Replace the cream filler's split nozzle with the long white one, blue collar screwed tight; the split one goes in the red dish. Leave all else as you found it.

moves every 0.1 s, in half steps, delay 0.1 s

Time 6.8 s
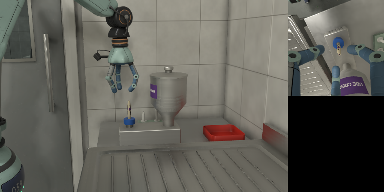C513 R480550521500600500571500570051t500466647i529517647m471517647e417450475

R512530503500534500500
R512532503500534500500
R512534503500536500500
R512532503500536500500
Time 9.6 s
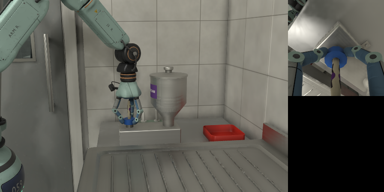C513 R486580523500600500579500561036t500474645i522513645m476513645e432461484

R502496500500392500500
R502496500500392500500
R502496502500392500500
R502496502500392500500
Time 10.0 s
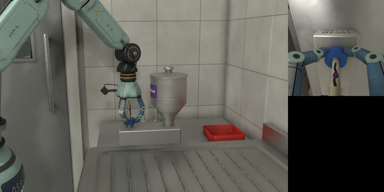C513 R486580523500600499521501598036t500474645i522512645m477513645e432461484

R502496502502392500500
R502496502502394500500
R502496502500392500500
R502496504500392500500
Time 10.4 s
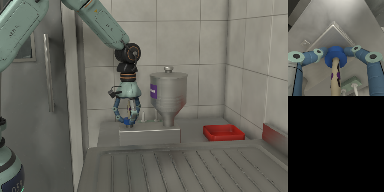C513 R486580522500600499436500577036t500474645i522512645m477513645e432461484

R502496504500392500500
R502496502500392500500
R502496504500392500500
R500496504500400500500
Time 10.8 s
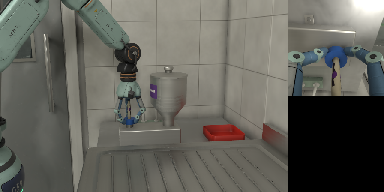C513 R486580522500600500400500508036t500475645i523512646m477514645e432461484

R500496504500436500500
hold
hold
R500496504500500500500
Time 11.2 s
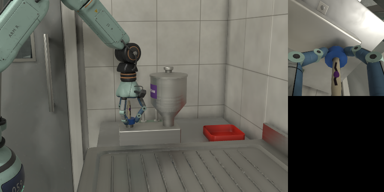C513 R486580522500600500401500489036t500475645i523512646m477514645e432461484

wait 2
R500496504500500500500t500520491i473486485m526484485
Rt500507497i490495496m509494496
R500496504500508500500t500499500i501500500m499500500
R500496502500524500500t500497500i502501500m497501500
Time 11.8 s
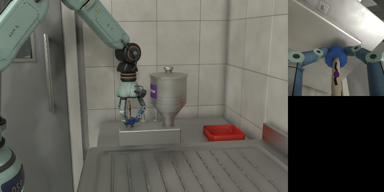C513 R486580523500600500400500490038t500473645i524513646m477514646e432461484

R500498502500560500500t500496500i503502500m496502500
R500498502500594500500
R500500500500610500500
R500500500500612500500
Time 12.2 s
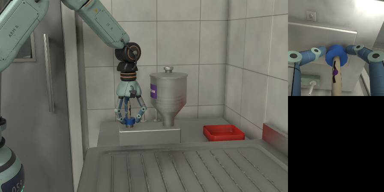C513 R486579523500600500418500558046t500469645i527514646m473516646e432461484

R500500500500612500500t500499500i501502500m499500500
R500500500500610500500t500498500i502502500
R500502500500612500500t500498501m498501501
R500502498500612500500t500498501
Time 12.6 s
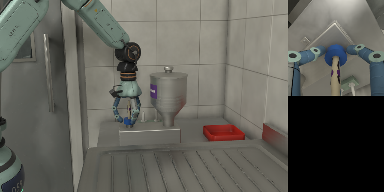C513 R486579523500600500477500597049t500468646i529516646m472516646e432461484

R500500500500612500500
R500500500500610500500
R500500500502612500500t500499500
R500500500502610500500
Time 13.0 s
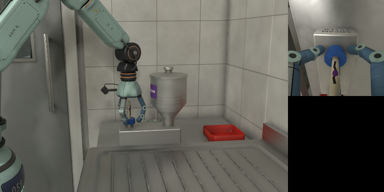C513 R486579523500600500557500582051t500467646i529516646m471517647e432461484

R500500500500610500500
R500500500500612500500
R500500500500612500500
R500500498500612500500
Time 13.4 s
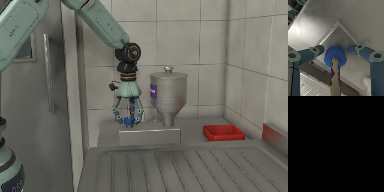C513 R486579523500600500600500503052t500466646i529516646m471517647e432461484

R500500500500612500500
R500500500502612500500t500506500i495498500m504497500
R500500500502612500500t500511500i491495500
R500500498500602500500m504497500
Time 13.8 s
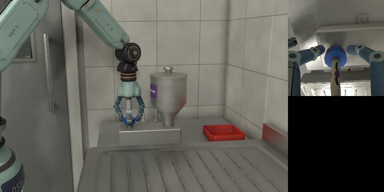C513 R486579523500600500570500428041t500472647i524514646m474515647e432461484

R500500500500560500500t500499500i496498500m505497500
R502500500500510500500i501501500
R502500500500452500500t500506498i494497498m505497498
R500500500500410500500t500514496i486492494m513493494
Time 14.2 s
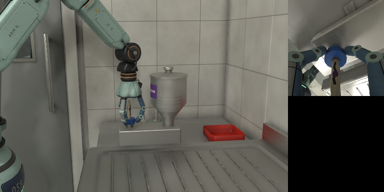C513 R486579523500600500575500434039t500472647i523514647m475513647e432461484

R500500500500392500500t500518494i481489491m519491491
R500500500500390500500t500518493i480488490m521489490
R500498500500388500500t500520492i478487488m522488488
R502498500500388500500i477486488m523487488
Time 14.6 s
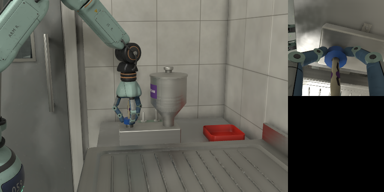C513 R486579523499600500600501500037t500474647i522513646m476513646e432461484

R502498500500388498500
R502498498500390498500m523488488
R502498498500388500500
R502498500498388500500
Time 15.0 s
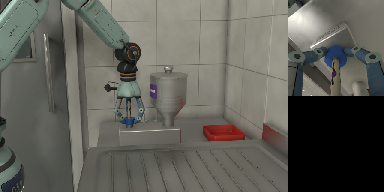C513 R486579523499600500559500581037t500474647i522513646m477513646e432461484

R502498500500388498500
R502498500500388498500
R504498500500388500500
R504498500500388500500
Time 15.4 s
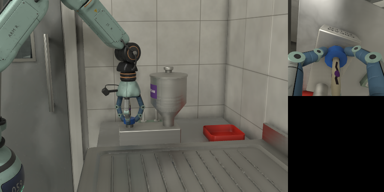C513 R486579522499600500480500598037t500474647i522513646m477514646e432461484

R502496500500388498500
R502496500500388498500
R502498502500388500500
R502498502500388500500
